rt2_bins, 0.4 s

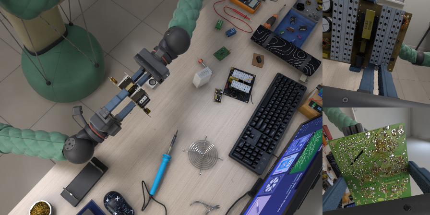R 835 -147 274, 3 96 29, 0 -29 96, 108. L 800 -110 242, -2 -96 -28, -100 1 1, 9. Base. Camera 1111 -374 1036, -23 33 -92, 72 69 7

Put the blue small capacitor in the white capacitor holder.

0 128 128 128 128 128 128 28 129 150 135 128 128 128 239 128 128 128
